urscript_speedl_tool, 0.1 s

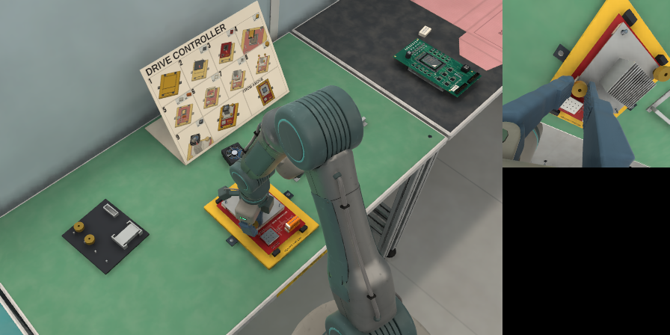R 17 1223 749, 4 99 10, 42 -11 90, 22. Base. Camera 1273, 0 80 60, 100 -1 0

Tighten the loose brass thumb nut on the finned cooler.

speedl(in_tool([-0.004, 0.015, 0.003, -0.08, 0.00, 0.12]), a=5)
rq_move(150)
set_base([0.000, 0.000, 0.00])
